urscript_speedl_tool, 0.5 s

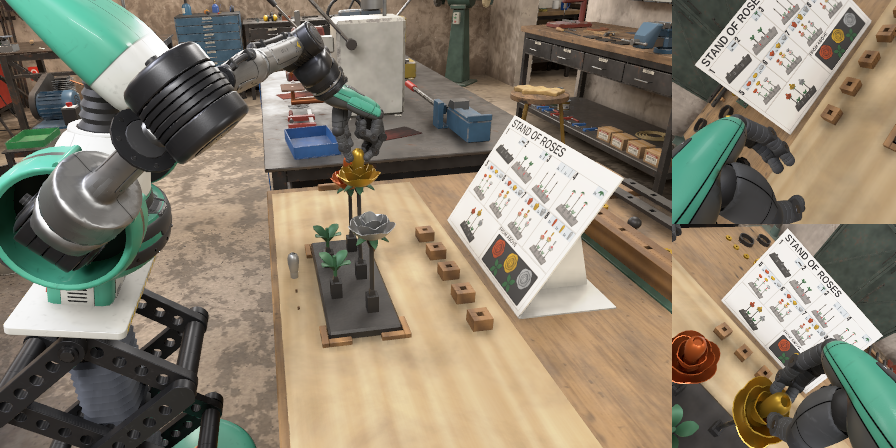R 26 306 913, -1 100 1, 92 0 39, 15, tips 15 32 124, 24 62 125, 6 61 125, -10 41 57, -22 41 52. L 42 383 1228, 0 100 0, -96 0 29, 30, tips 15 -24 124, 23 -69 125, 6 -69 125, -10 -40 66, -21 -39 60. Base. Camera 598, -2 44 90, 100 4 0

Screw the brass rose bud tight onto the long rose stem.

speedl(in_tool([-0.001, 0.000, 0.001, -0.01, 0.00, 1.92]), a=5) # right
rq_move(255) # right
set_thumb([0.000, -0.004, 0.002]) # right
set_index([0.000, 0.000, 0.000]) # right
set_middle([0.000, 0.003, 0.002]) # right
set_ring([-0.001, 0.004, -0.004]) # right
set_little([0.000, 0.001, -0.002]) # right
speedl(in_tool([0.000, 0.000, 0.000, 0.00, 0.00, 0.00]), a=5) # left
rq_move(174) # left
set_thumb([0.000, 0.000, 0.000]) # left
set_index([0.000, 0.000, 0.000]) # left
set_middle([0.000, 0.000, 0.000]) # left
set_ring([0.000, 0.000, 0.000]) # left
set_little([0.000, 0.000, 0.000]) # left
set_base([0.000, 0.000, 0.000])
